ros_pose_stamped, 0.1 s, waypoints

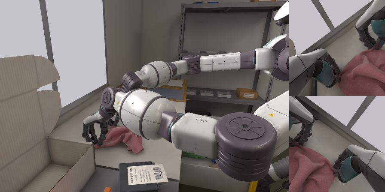R 936 62 821, -8 0 -100, 100 6 -8, 0, tips 24 51 151, 31 72 154, 6 68 153. L 936 254 824, -1 0 -100, -99 11 1, 7, tips 22 -45 153, 30 -71 155, 6 -72 155. Base. Camera 571 898 1273, 22 -92 -31, -97 -23 1
right_pose: {position: {x: 0.9364, y: 0.0617, z: 0.8210}, orientation: {x: -0.686, y: -0.727, z: 0.027, w: 0.028}}
right_gripper: {position: 0.0000}
right_thumb: {thumb_x: 0.0236, thumb_y: 0.0508, thumb_z: 0.1512}
right_index: {index_x: 0.0307, index_y: 0.0720, index_z: 0.1543}
right_middle: {middle_x: 0.0062, middle_y: 0.0681, middle_z: 0.1530}
left_pose: {position: {x: 0.9361, y: 0.2543, z: 0.8241}, orientation: {x: 0.668, y: -0.745, z: -0.003, w: 0.003}}
left_gripper: {position: 0.0067}
left_thumb: {thumb_x: 0.0217, thumb_y: -0.0445, thumb_z: 0.1529}
left_index: {index_x: 0.0298, index_y: -0.0714, index_z: 0.1548}
left_middle: {middle_x: 0.0057, middle_y: -0.0718, middle_z: 0.1549}
base: {forward: 0.0000, left: 0.0000, turn_left: 0.000}

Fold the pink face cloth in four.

right_pose: {position: {x: 0.9372, y: 0.0622, z: 0.8194}, orientation: {x: -0.686, y: -0.727, z: 0.027, w: 0.028}}
right_thumb: {thumb_x: 0.0243, thumb_y: 0.0705, thumb_z: 0.1429}
right_index: {index_x: 0.0295, index_y: 0.0554, index_z: 0.1479}
right_middle: {middle_x: 0.0066, middle_y: 0.0633, middle_z: 0.1508}
left_pose: {position: {x: 0.9329, y: 0.2554, z: 0.8181}, orientation: {x: 0.668, y: -0.744, z: -0.003, w: 0.004}}
left_gripper: {position: 0.0000}
left_thumb: {thumb_x: 0.0217, thumb_y: -0.0496, thumb_z: 0.1531}
left_index: {index_x: 0.0298, index_y: -0.0640, index_z: 0.1540}
left_middle: {middle_x: 0.0057, middle_y: -0.0639, middle_z: 0.1541}
base: {forward: -0.0002, left: 0.0000, turn_left: 0.000}
